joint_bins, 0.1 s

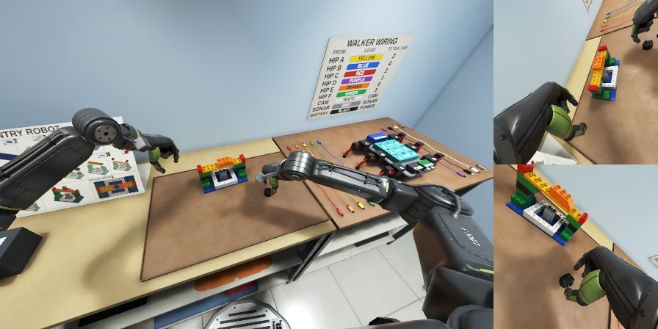R joints 62 46 -72 114 43 -72 53, 496 -141 52, -1 0 -100, 97 25 -1, 27, tips 15 18 124, 15 75 125, 7 43 74, -10 40 66, -21 39 59. L joints 73 52 -60 101 75 -71 11, 536 202 167, 1 -1 -100, -83 56 -1, 25, tips 15 -19 124, 15 -75 126, 6 -44 74, -10 -40 66, -21 -39 60. Torso joints 392. Base. Camera 105 -9 546, 72 -9 -68, -12 -99 0

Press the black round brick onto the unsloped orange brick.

128 128 128 128 128 128 128 71 128 128 128 128 128 128 128 128 128 128 128 128 128 128 128 128 128 128 128 128 128 128 67 128 128 128 128 128 128 128 128 128 128 128 128 128 128 128 128 128 128 128
